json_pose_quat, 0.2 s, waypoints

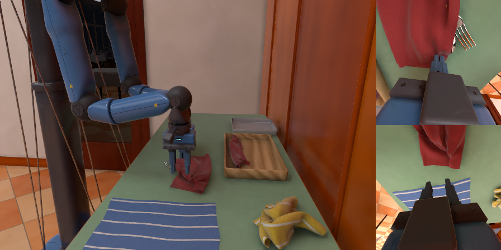R 443 -276 89, 0 0 -100, 100 0 0, 34. L 413 -20 27, 0 0 -100, -100 0 0, 2. Base. Camera 568 -1043 468, -12 95 -29, 99 13 -1
{"right": {"position": [0.443, -0.276, 0.089], "rotation": [0.000, 0.709, 0.706, -0.002], "gripper": 0.034}, "left": {"position": [0.413, -0.020, 0.027], "rotation": [0.001, -0.707, 0.708, -0.002], "gripper": 0.002}, "base": [0.000, 0.000, 0.000]}

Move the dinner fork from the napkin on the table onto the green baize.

{"left": {"position": [0.419, -0.020, 0.046], "gripper": 0.000}}
